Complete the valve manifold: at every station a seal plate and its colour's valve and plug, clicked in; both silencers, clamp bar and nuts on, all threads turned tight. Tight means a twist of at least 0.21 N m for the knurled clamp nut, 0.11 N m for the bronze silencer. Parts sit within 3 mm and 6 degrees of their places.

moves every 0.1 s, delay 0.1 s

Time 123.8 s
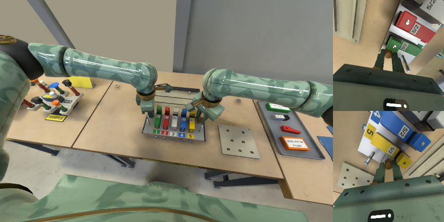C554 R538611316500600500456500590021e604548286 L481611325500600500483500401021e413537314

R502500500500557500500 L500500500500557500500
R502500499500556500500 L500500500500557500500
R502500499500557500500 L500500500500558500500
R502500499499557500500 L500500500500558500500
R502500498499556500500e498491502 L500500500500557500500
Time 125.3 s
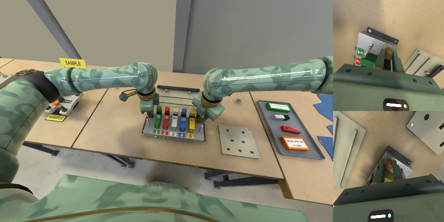C554 R539611316501600500552500414021e601530289 L481611325499600499512501599021e411555311

R500500498500522500500 L501500499500523500500
R499500498499522500500e494487502 L502500499500523500500e506534491
R499500498499518501500e486471503 L501500499500518500500e510553484
R500500499500510500500 L501500500500509499500
hold
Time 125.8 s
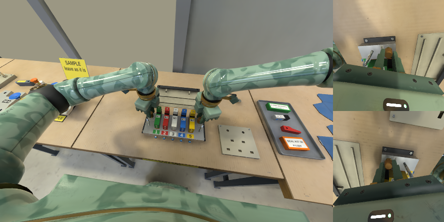C554 R539611316500600499518499402021e597521290 L481611325499600499547502588021e414569306

hold
R500499499500500500510
R500499499500500500508
hold
hold
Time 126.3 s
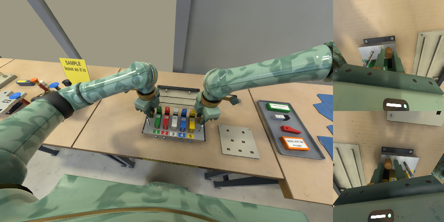C554 R539611316500600500517500401029e597521290 L481611325499600499547501588021e414569307

R500499500500499500500
R501493500500488500500
R501487500500474500500
R502483499500467500500
R503483499500465500500
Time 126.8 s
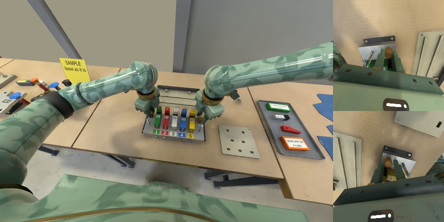C554 R539606316500600500546500411029e599520288 L481611325499600499547501588021e414569307

R503489500500459500500
R502496500500452500500
R501499500500448499500
R500500499500447499500
R499502500500447500500
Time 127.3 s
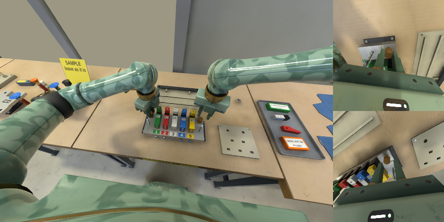C554 R540603316500600500598500479029e603525287 L481611325499600499547501588021e414569307

R498504500500448500500
R498509500500461500500
R498514500500476500500
R499515500500484500500
R500513500500487500500
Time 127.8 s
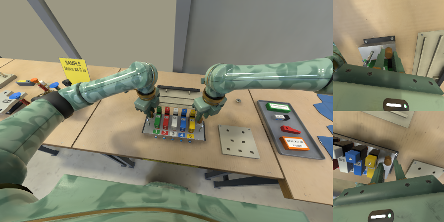C554 R539609316500600499591500541029e603533288 L481611325499600499547502588021e414569307

R500509500500491500500
hold
hold
hold
R500499500500500500471
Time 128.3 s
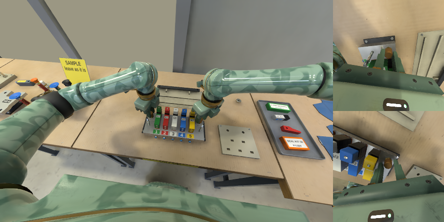C554 R539611316500600499588501548029e603535288 L481611325499600499547502588021e414569307

hold
hold
hold
R501499500501505499500
R500499500501515499500
R500499501500519500500
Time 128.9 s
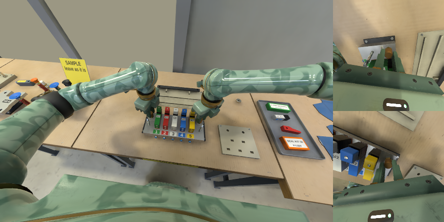C554 R539611316500600500590500544021e603534288 L481611325499600499547501588021e414569307

R500499501500512500500
hold
hold
R501499500500501500510
R501499500500501500503
